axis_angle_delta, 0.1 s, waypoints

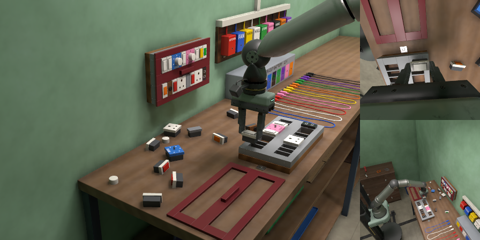R 623 -9 91, 0 0 -100, 100 -2 0, 45. Base. Camera 199 909 546, 55 -74 -39, -81 -59 -1

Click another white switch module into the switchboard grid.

position: -0.7 -1.0 -0.6; rotation: -0.12 0.26 -0.96 0.8; gripper: 3.5
base: 0.0 0.0 0.0
